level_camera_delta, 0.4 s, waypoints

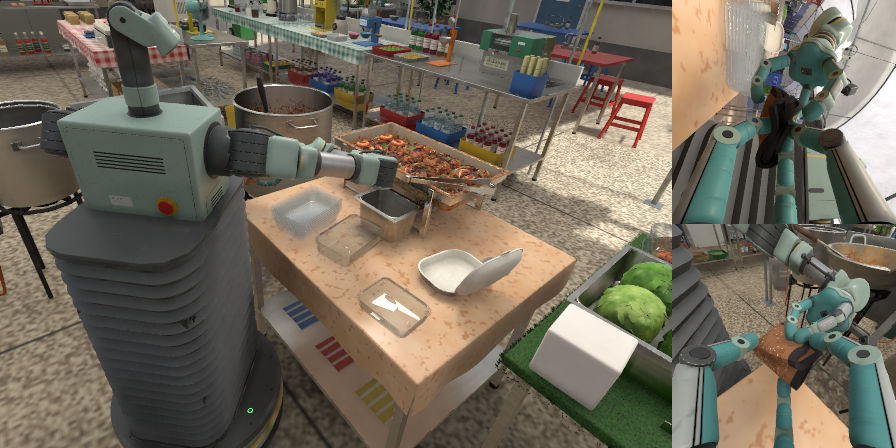R -242 617 1202, -91 40 10, 27 40 88, 66, tips 0 -41 146, 35 21 147, -35 20 146. L -280 622 1223, 69 -12 -72, 43 -73 53, 7, tips 0 9 146, 17 -11 147, -6 -1 147. Camera 1449, 3 56 83, 100 -5 0

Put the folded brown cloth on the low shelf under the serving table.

R496499500500501491465t500519500i483490500m516490500 L500500500500500500493t500489494i485510493m515506491
